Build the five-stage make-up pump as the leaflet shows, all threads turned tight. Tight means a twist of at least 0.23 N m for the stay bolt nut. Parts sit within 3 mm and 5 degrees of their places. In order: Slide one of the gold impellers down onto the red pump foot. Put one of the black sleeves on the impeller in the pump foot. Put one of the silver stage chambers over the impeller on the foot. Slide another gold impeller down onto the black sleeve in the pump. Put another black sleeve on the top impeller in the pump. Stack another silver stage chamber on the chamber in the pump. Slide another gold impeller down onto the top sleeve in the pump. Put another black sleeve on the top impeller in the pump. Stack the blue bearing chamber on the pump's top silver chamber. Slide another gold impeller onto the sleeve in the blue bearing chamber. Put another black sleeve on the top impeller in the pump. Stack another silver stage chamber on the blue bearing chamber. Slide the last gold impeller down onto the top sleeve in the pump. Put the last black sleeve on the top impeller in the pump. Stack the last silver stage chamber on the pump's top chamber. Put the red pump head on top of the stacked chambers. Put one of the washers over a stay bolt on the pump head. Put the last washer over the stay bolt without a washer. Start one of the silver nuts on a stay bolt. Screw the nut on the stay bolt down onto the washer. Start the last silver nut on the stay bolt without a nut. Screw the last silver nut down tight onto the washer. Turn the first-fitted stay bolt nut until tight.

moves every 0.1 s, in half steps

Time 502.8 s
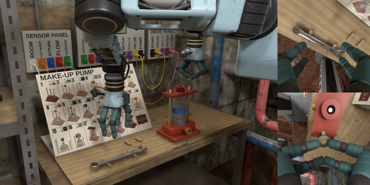C516 R556557494500600500423500564011t518486608i519514609m481506608r481494608e621496536 L483584437500600501540499591068t518543631i519458631m481458631r481542631e485491370

R502528499500500500500
R502524499
R502522499
R502522499
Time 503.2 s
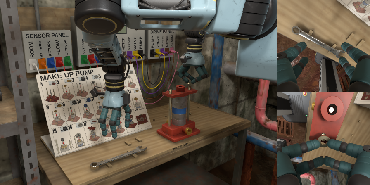C516 R556562494500600500423500564011t518486608i519514609m481506608r481494608e620498535 L483584437500600501540499591068t518543631i519458631m481458631r481542631e485491370

R504522498
R502522499
R502522499
R502520499
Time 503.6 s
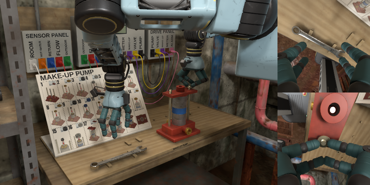C516 R556566494500600500423500564011t518486608i519514609m481506608r481494608e620499535 L483584437500600501540499591068t518543631i519458631m481458631r481542631e485491370

R502514499
R502508499
hold
hold
Rt500503499i500494496r500504498
